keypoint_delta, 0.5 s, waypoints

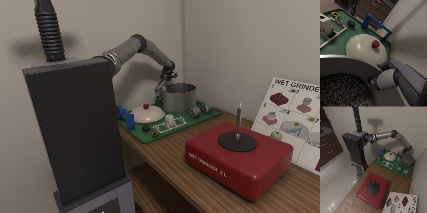R -7 460 1250, 24 97 -10, -94 21 -27, 0, tips 14 35 103, 18 44 104, 7 45 105, -10 43 102. Base. Camera 532, -2 38 93, 100 6 0

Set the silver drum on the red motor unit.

R468484491559471518564482517t504532480i498478487m497486492r501495497
